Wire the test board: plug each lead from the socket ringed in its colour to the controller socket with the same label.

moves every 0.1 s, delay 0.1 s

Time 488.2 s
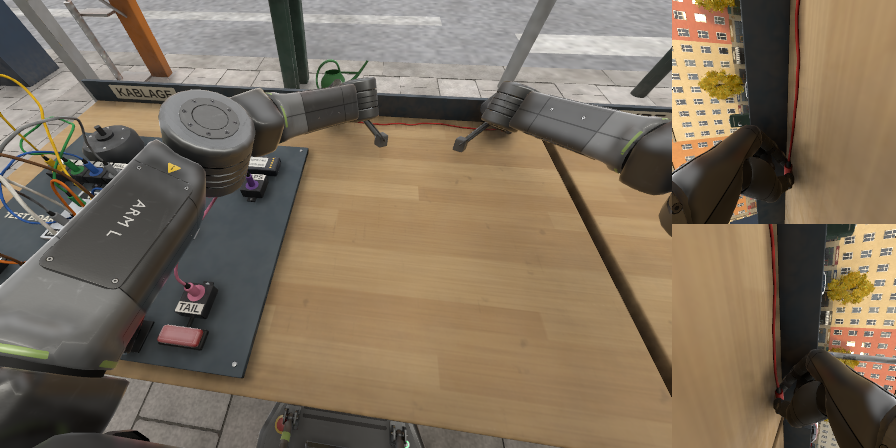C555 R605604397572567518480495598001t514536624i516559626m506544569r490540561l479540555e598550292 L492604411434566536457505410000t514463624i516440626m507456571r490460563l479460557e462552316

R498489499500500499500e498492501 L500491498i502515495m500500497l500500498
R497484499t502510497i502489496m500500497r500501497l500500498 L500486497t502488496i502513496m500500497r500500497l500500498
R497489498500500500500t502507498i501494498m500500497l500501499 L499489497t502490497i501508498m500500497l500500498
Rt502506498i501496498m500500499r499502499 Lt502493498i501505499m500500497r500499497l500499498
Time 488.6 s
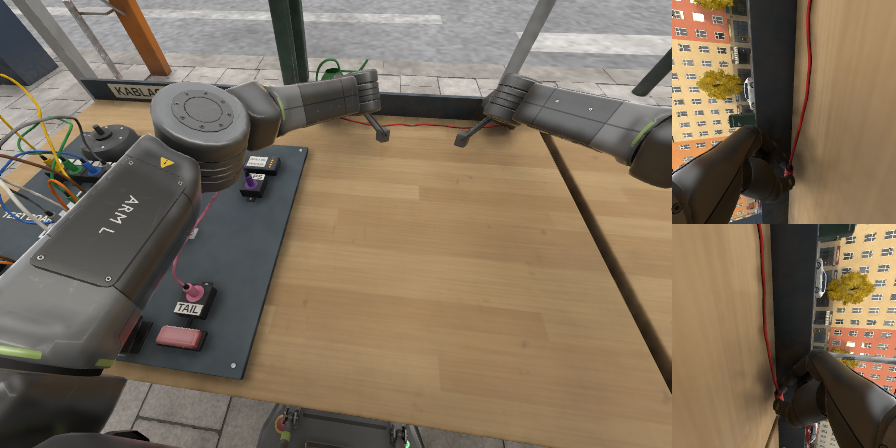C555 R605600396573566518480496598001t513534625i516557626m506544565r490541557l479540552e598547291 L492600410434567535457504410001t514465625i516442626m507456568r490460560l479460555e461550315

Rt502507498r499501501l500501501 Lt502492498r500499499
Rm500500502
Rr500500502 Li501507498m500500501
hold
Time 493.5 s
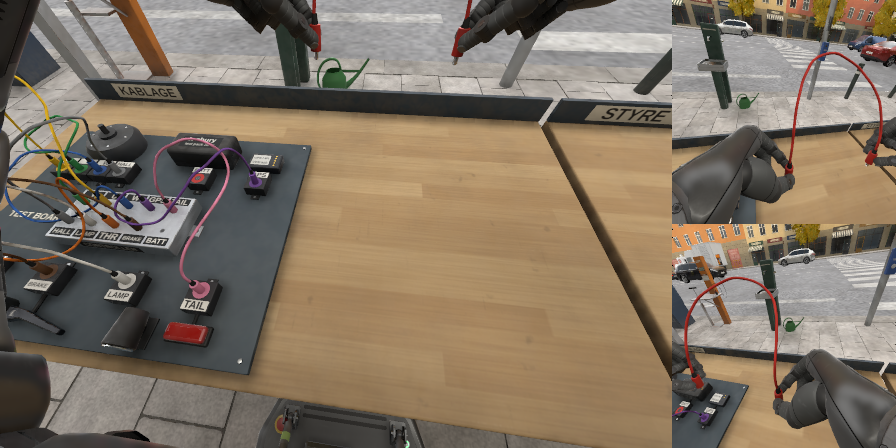C555 R536532336434574512519501598002t514535624i516558626m507545563r490543557l478542551e621529263 L492532341566575497496500400001t514464624i516441626m506455564r490457556l478458551e396544300

B470544500
B466549500
B464552499
B464553499
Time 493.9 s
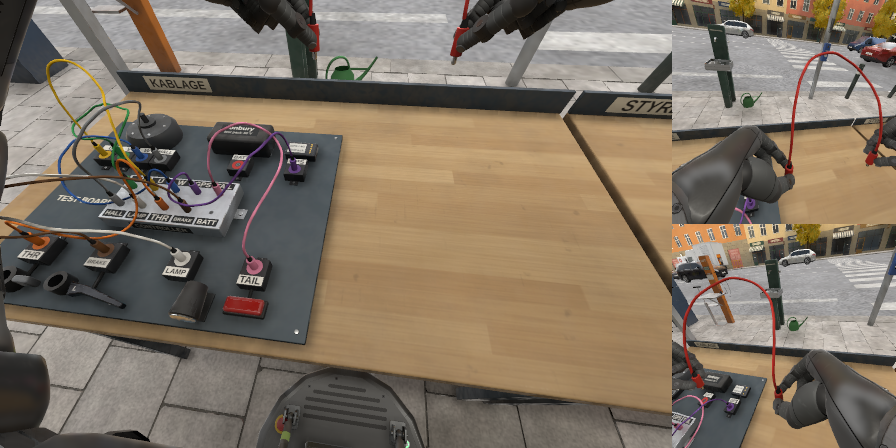C555 R536531336434574512519500598002t514535624i516558626m507545563r490543557l478542551e623529264 L492531341567574497496500400001t514464624i516441626m506455564r490457556l478458551e398544301

B464552499
B466550500
B469545500
B473539499
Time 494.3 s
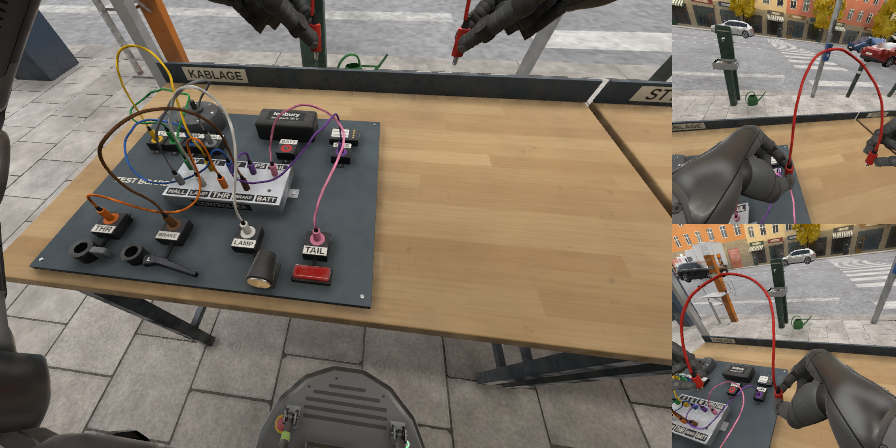C555 R537531336434574512519500598002t514535624i516558626m507545563r490543557l478542551e624529264 L493531342567574497496500400001t514464624i516441626m506455564r490457556l478458551e399544302

B478532499
B485523500
B492513500
hold
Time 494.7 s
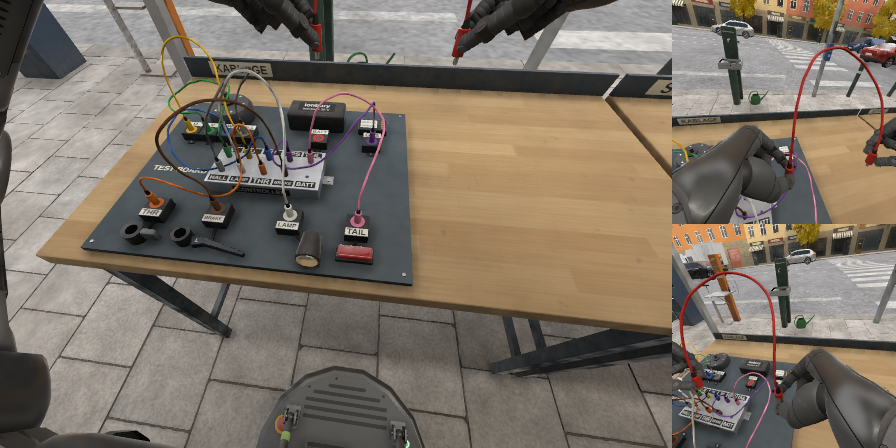C555 R537531337435575513519500598002t514535624i516558626m507545563r490543557l478542551e625529265 L493531342567574497496500400001t514464624i516441626m506455564r490457556l478458551e400544303

hold
hold
hold
hold
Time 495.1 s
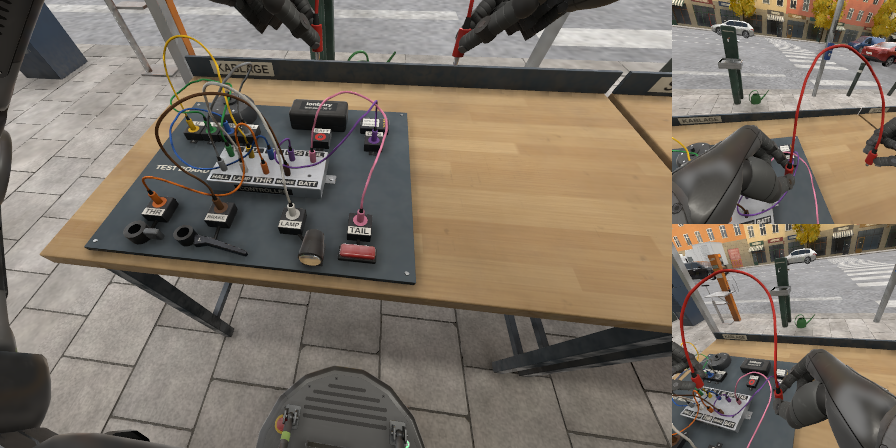C555 R537532336434574512519500598002t514535624i516558626m507545563r490543557l478542551e623529264 L493532342567574497496500400001t514464624i516441626m506455564r490457556l478458551e398544301

hold
hold
hold
hold
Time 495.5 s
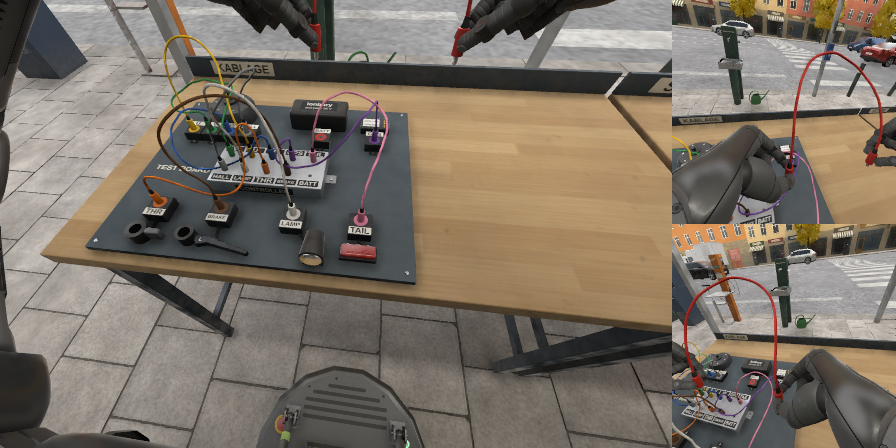C555 R537531336434574513519500598002t514535624i516558626m507545563r490543557l478542551e623529264 L493531341567574497496500400001t514464624i516441626m506455564r490457556l478458551e398544302

hold
Rt500509498
hold
hold
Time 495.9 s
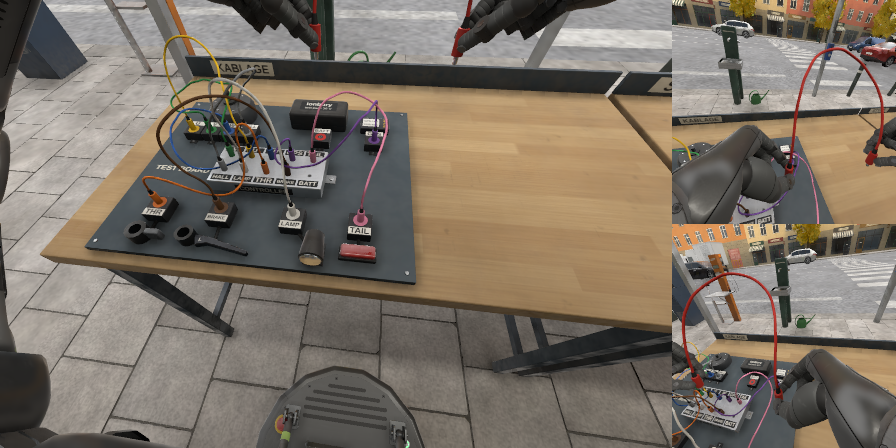C555 R537531336434574512519500598002t514535624i516558626m507545563r490543557l478542551e623529264 L493531341567574497496500400001t514464624i516441626m506455564r490457556l478458551e398544302

hold
hold
hold
Lt500490497
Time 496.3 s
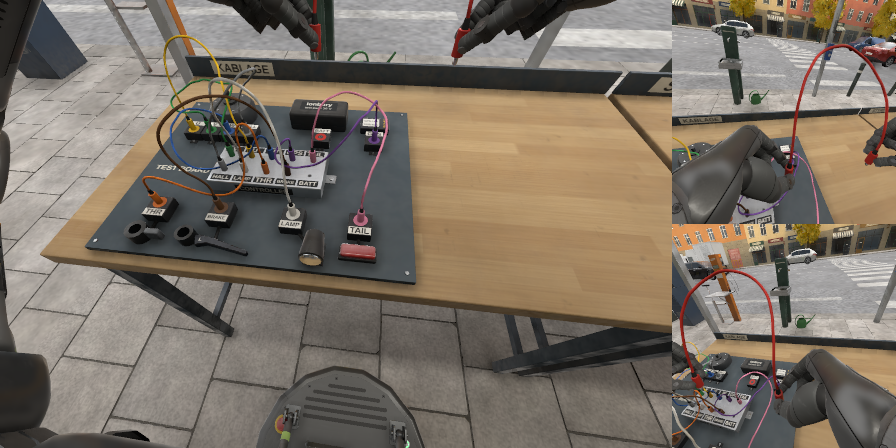C555 R537531336434574512519500598002t513535624i516558626m507545563r490543557l478542551e623529264 L493531341567574497496500400001t514464624i516441626m506455564r490457556l478458551e398544302

hold
hold
hold
hold
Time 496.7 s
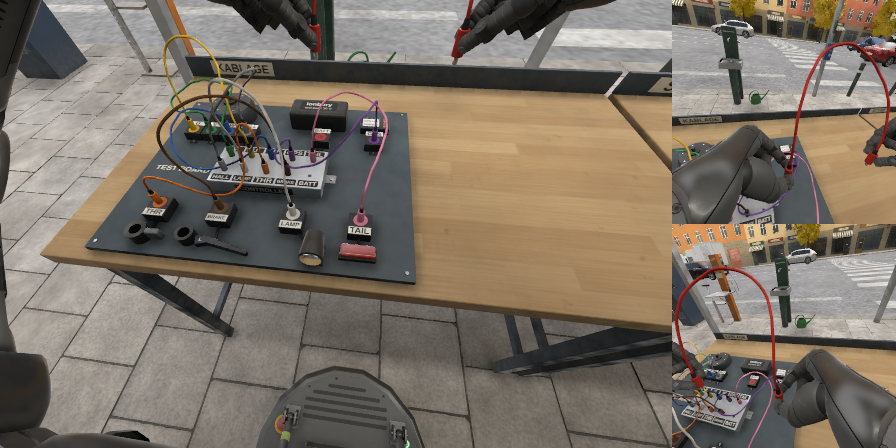C555 R537531336434574512519500598002t513535624i516558626m507545563r490543557l478542551e623529264 L493531341567574497496500400001t513464624i516441626m506455564r490457556l478458551e398544302

hold
hold
hold
hold
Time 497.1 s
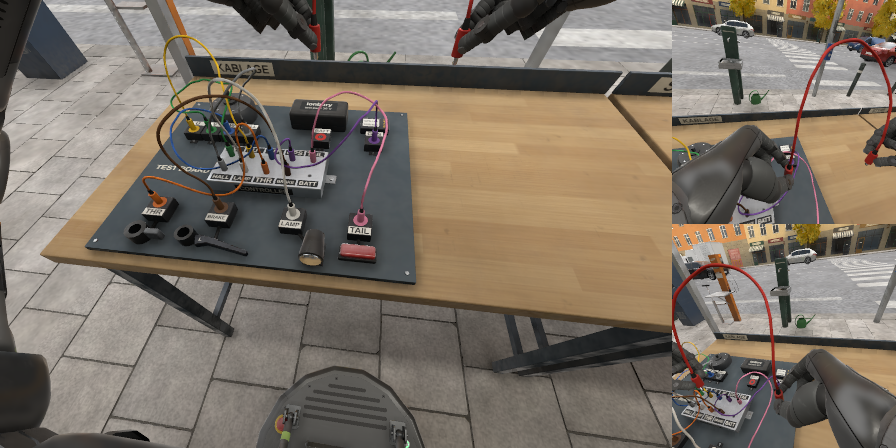C555 R537531336434574512519500598002t513535624i516558626m507545563r490543557l478542551e623529264 L493531341567574497496500400001t512464624i516441626m506455564r490457556l478458551e398544302

hold
hold
Rt503509497 Lt503490498
hold
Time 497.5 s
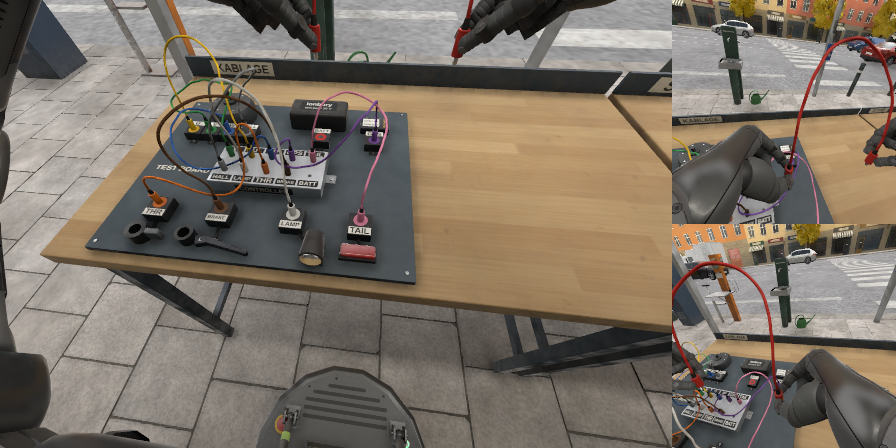C555 R537531336434574512519500598002t513535624i516558626m507545563r490543557l478542551e623529264 L493531341567574497496500400001t512464624i516441626m506455564r490457556l478458551e398544302

hold
hold
R500506510500499500500 L498506511
R501514522500498500500 L497513526501501500500
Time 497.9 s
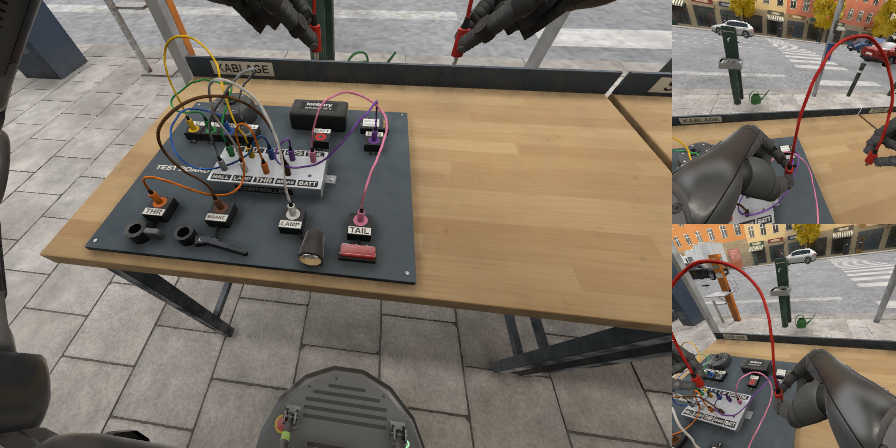C555 R537531336434574512519500598002t514535624i516558626m507545563r490543557l478542551e623529264 L493531341567574497496500400001t513464625i516441626m506455564r490457556l478458551e398544302

R503523534500497500500t502508498i501493498r500499500l501499501 L496521539501501500500t502491497i501508498r500501501l501501501
R503527540500497500500m500499501r500499501 L495524546502501501500m500501501
R504530544500496500500 L494526551502501501500
R503530546501496500500e486515522 L494526551502501500500
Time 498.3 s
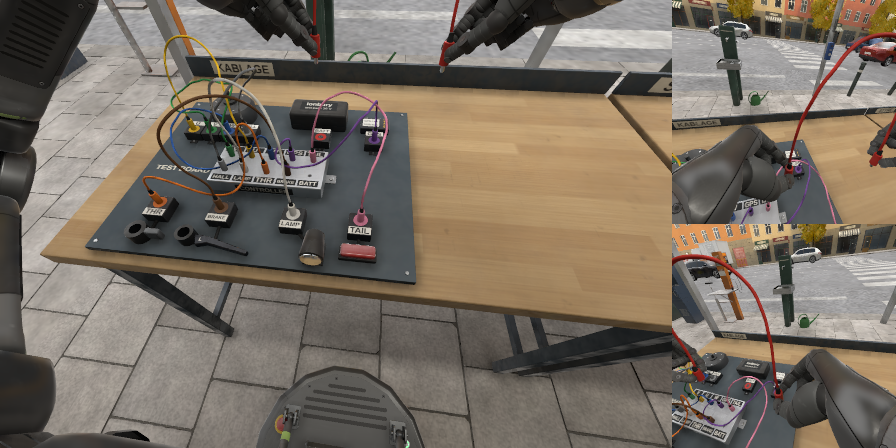C555 R538540349434574510515500599002t514535624i516558626m507545564r490543557l478541552e621534270 L491539356566575497494501400001t513464625i516441626m506455564r490458557l478459552e400550303

R504531548501496500500t502509497i502491497e484515522 L494529547502501500500t503490497i502510497
R504532548501496500500t502511497i502490497m500501500r499500499 L494531541502501500500t503489496i502511496m500499499
R504533546500497500500t502512496i502489496m500501499 L496531529t503488496i502513496r500499499l500499499
R504533544500497500500t502513496i501488496r500501499l500501499 L498533519501500500500t503486496i502513496
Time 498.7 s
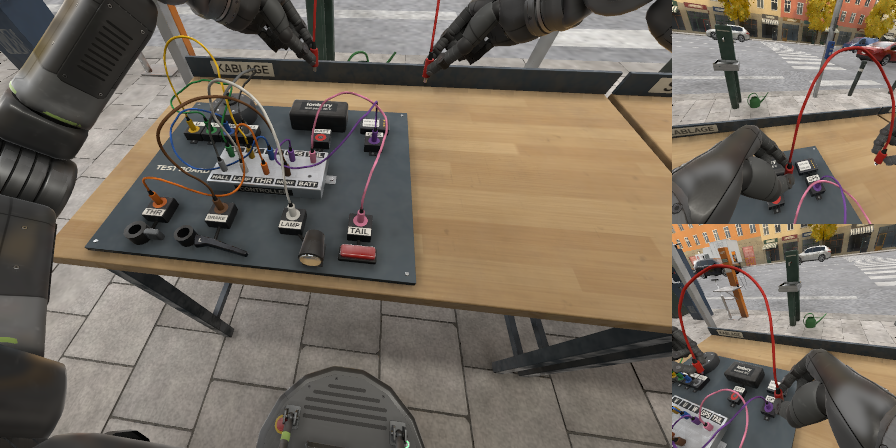C555 R539553368433574505508500600001t514535624i516558626m507544564r490542557l478541552e614541279 L489552376566575497492503400000t514464624i516441626m506456564r490458557l478459552e404556305

R503532538501497500500t503514495i502487495r500501499 L499534509t502488496i501511496m500500499e499515498
R502531531501498500500 L499535503t502492498i501507498e496515496
R501529520501499500500 L499535499m500500501r500500501l501501501e495516495
R501524512t503513496 L500535498m500501502r500501501
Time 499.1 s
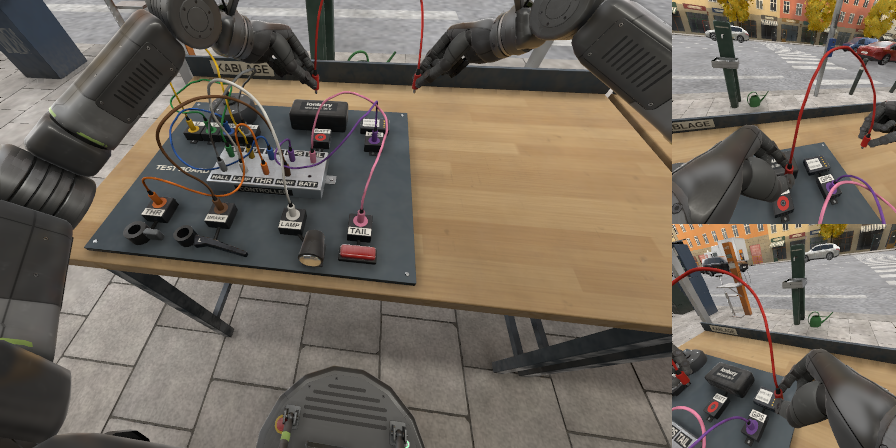C555 R540567384433574502504500600001t514536624i517558626m507545563r490543556l478542551e604549288 L488566381566575497492504400001t513464624i516441626m506455563r490457556l478458551e404562304

R501514504500500500500t503511497i501489497m500500499 L500534498l501501502
Rt502507498i500493498 L501531499m500500502r500501501
Rt502506498i500494498m500500501r500499501l501499501 L501527499
Rm500499502 L500522499
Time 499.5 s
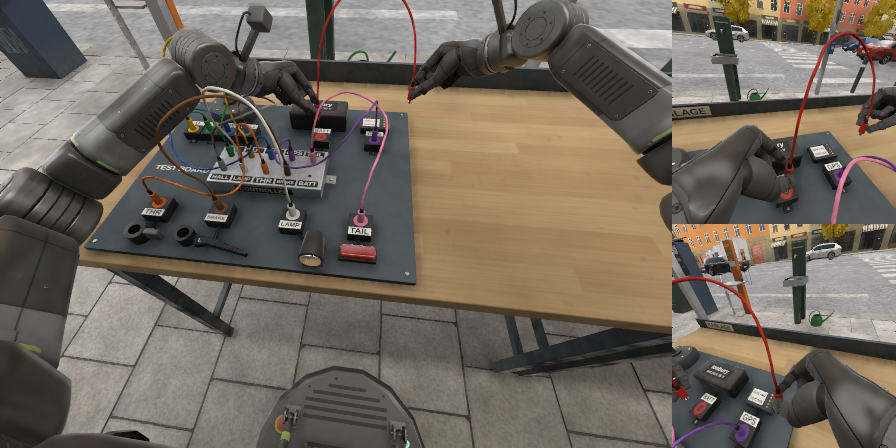C555 R540574388433574502503500600001t514535624i516558626m507545563r490543556l478542551e602552290 L488580381566575497492504400001t514464625i516441626m506456565r490458558l479459553e402569302

Rm500499503r500499502l501499502 L500512499
hold
hold
hold
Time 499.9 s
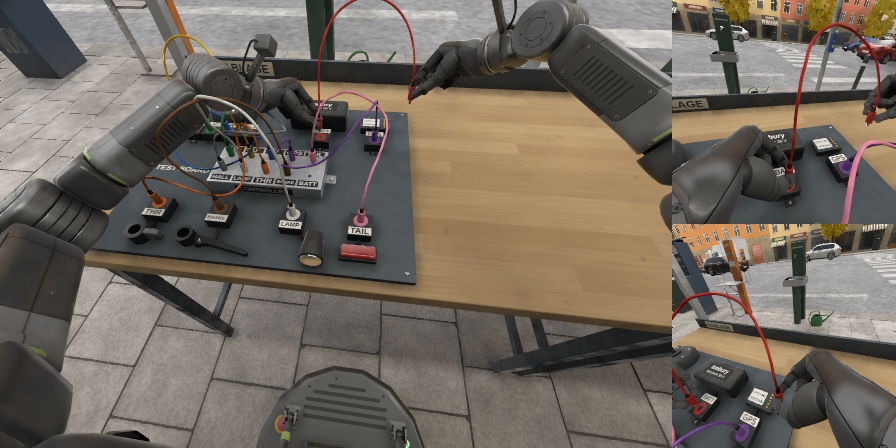C555 R540574388433574502503500600001t514535624i516558626m507544565r490542558l479541553e602552290 L488587381566575498492504400001t514464625i516441626m506455566r490458558l479459553e402572301

hold
hold
L500497499
R500499499
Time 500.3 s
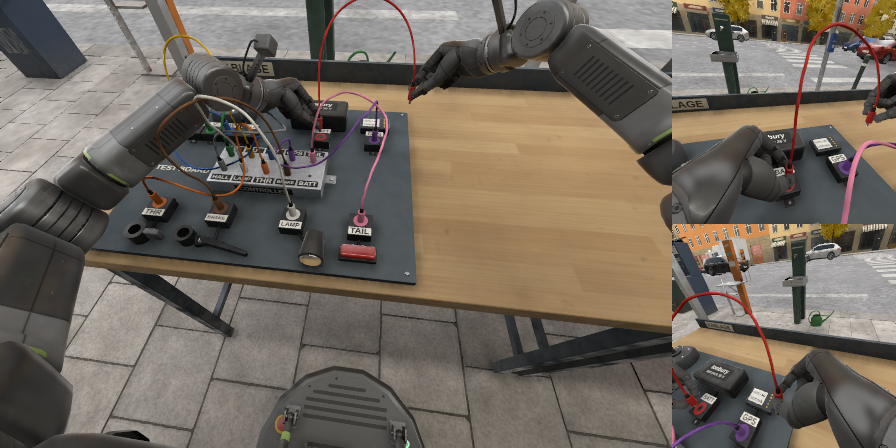C555 R540574388433574502503500600001t514535624i516558626m507544566r490542558l479541553e602552290 L488587381566575497492504400001t514464625i516441626m506455566r490458558l479459553e402572301

L501498498
hold
hold
hold
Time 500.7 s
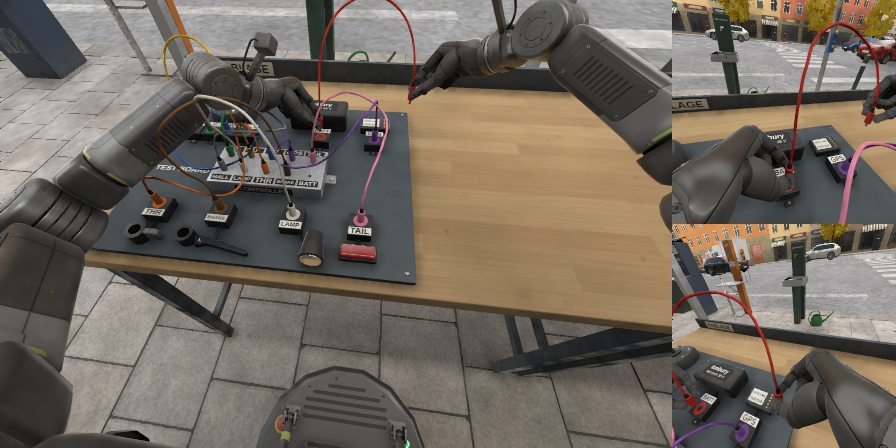C555 R540574388433574502503500600001t514535624i516558626m507544566r490542558l479541553e602552290 L488586381566575497492504400001t514464625i516441626m506455566r490458558l479459553e402572301

L500503499
L499507499
L499508499
L500506499
L500505499
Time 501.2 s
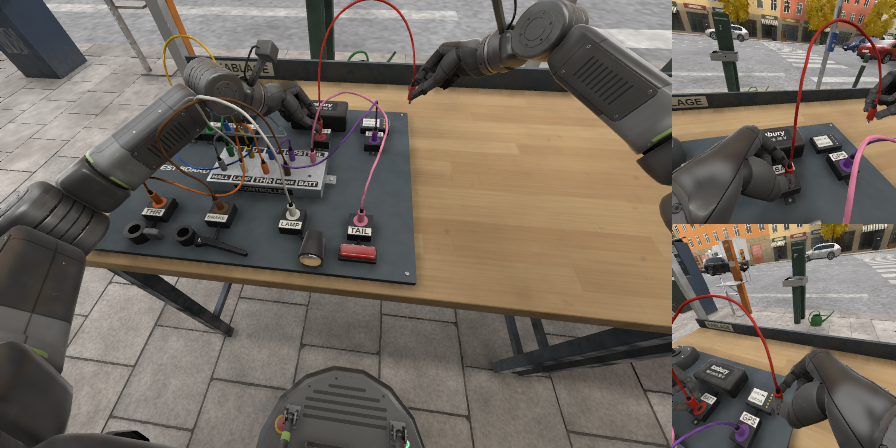C555 R540574388433574502503500600001t514535624i516558626m507544566r490542558l479541553e602552290 L488589381566575497492504400001t514464625i516441626m506455566r490458558l479459553e402573301

L500506499
hold
hold
Lt500491497i501510497m500500499
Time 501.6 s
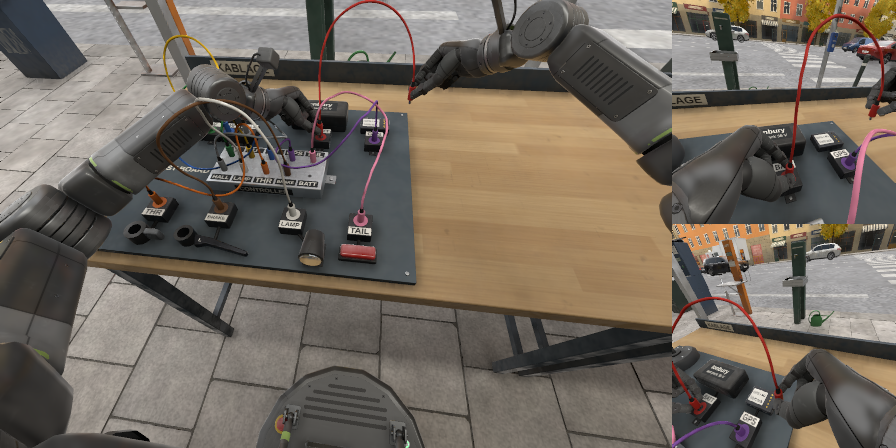C555 R540574388433574502503500600001t514535624i516558626m507544566r490542558l479541553e602552290 L488591381566575498492504400001t515464625i516441626m506455566r490458558l479459553e402574301

Lt500489497i501511497r500499499l500499499
Lt500488496i501512496m500500498r500499498
Lt500487495i502514495m500500498l500499498
Lt501486495i503515495
